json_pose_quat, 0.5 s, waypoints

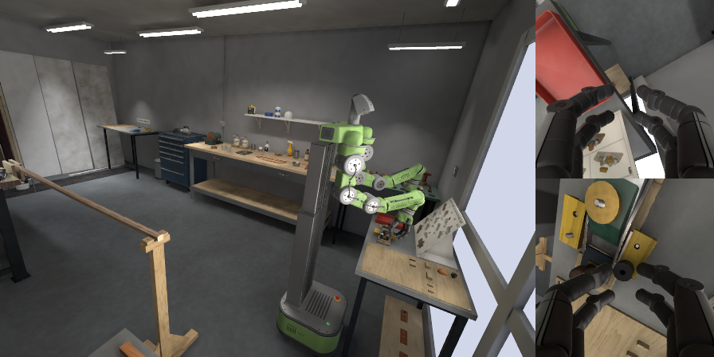R 388 78 51, -22 -13 -97, 87 42 -25, 27, tips 19 -21 147, 18 22 147, -18 21 147, -18 -21 147. L 441 476 135, 0 0 -100, 54 84 -1, 26, tips 18 21 146, 18 -21 147, -18 -21 147, -18 21 147. Base. Camera 278 -1432 766, -44 84 -32, 87 49 8
{"right": {"position": [0.388, 0.078, 0.051], "rotation": [0.059, -0.524, -0.842, 0.112], "gripper": 0.027, "thumb": [0.019, -0.021, 0.147], "index": [0.018, 0.022, 0.147], "middle": [-0.018, 0.021, 0.147], "ring": [-0.018, -0.021, 0.147]}, "left": {"position": [0.441, 0.476, 0.135], "rotation": [0.001, -0.284, -0.959, 0.002], "gripper": 0.026, "thumb": [0.018, 0.021, 0.146], "index": [0.018, -0.021, 0.147], "middle": [-0.018, -0.021, 0.147], "ring": [-0.018, 0.021, 0.147]}, "base": [0.000, 0.000, 0.000]}

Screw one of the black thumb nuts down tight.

{"right": {"position": [0.397, 0.093, 0.049], "rotation": [0.070, -0.028, -0.997, 0.005], "gripper": 0.028, "thumb": [0.019, -0.022, 0.147]}}
